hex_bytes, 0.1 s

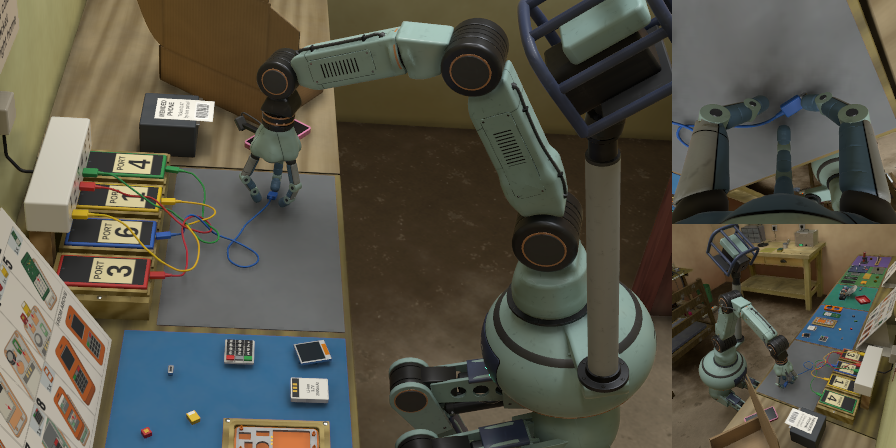R -11 1206 1652, -1 100 -7, 93 4 35, 41, tips 0 -28 147, 27 15 146, -24 14 147. Base. Camera 1227, 6 61 79, 100 -9 0

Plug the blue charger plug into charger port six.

800800800800800800C5E80080F8008008008008107F7800800800800
